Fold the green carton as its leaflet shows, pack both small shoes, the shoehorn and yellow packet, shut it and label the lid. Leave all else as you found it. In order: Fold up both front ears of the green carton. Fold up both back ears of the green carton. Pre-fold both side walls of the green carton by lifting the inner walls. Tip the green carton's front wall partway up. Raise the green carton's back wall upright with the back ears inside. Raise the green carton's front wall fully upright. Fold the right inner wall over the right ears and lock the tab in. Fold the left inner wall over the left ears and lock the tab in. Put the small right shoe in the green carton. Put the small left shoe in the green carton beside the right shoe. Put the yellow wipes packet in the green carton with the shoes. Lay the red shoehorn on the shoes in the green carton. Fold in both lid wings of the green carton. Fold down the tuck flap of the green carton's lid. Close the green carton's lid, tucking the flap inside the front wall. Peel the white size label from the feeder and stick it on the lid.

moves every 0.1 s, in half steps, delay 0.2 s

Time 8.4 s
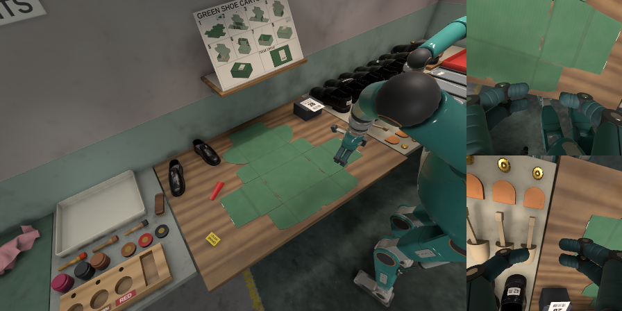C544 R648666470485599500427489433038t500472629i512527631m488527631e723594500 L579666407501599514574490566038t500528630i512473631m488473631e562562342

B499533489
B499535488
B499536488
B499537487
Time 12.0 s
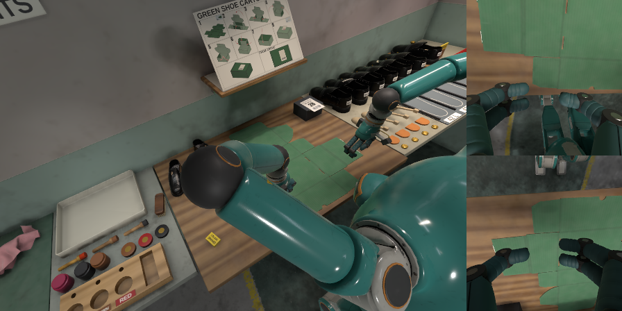C544 R593666413486599504413489451038t500472629i512527631m488527631e673594426 L511666368504599514587490548038t500528630i512473631m488473631e480562309

L498500501
L494498502503502501500
L490496506505504502500
L483492511508506503500
L476488514511508506500e502492484
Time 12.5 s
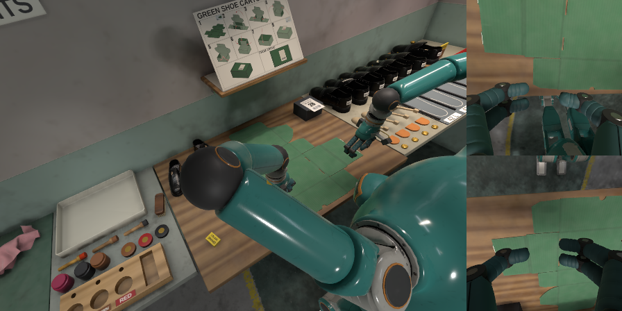C544 R593666413486599504413489451038t500472629i512527631m488527631e673594426 L510666369503599516588490546038t500528630i512473631m488473631e479562308

L468484517516510508500e504488477
L463480521519512509500e499490470
L458476524520514511500e497492467
L452470524522516512500e497494462
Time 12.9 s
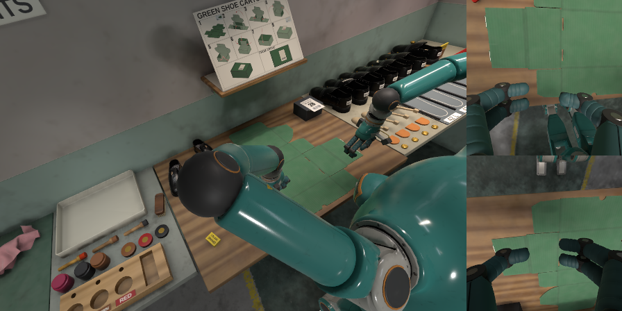C544 R593666413486599504413489451038t500472629i512527631m488527631e673594425 L503663373500597526592490538038t500528630i512473631m488473631e479561303

L450468525525520514500e495498457
L448462526528522516500e495498452
L447462524527524519500e495500452
L448454521529526523500e494506448
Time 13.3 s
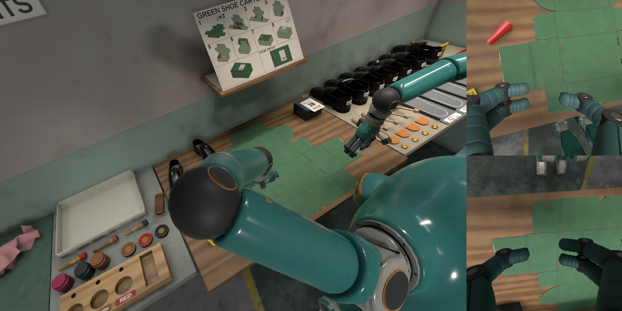C544 R593666413486599504413489451038t500472629i512527631m488527631e673594426 L493656378495590543597494523038t500528630i512473631m488473631e478560294

L450454520530530525500e491512445
L454454519532532526500e491516445
L459456515530534526500e489520446
L469456513531536528500e487528447
